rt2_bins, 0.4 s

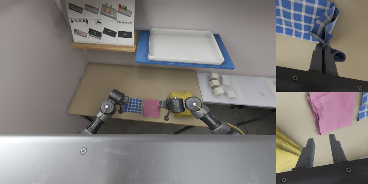R 422 -186 890, 38 14 -91, 10 98 19, 30. L 469 117 877, 34 -3 -94, 12 99 1, 3. Base. Head 0 60. Camera 117 0 1620, 50 0 -87, 0 -100 0

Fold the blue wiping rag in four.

0 128 128 128 128 128 128 186 126 104 123 130 128 128 255 128 128 128 128 128
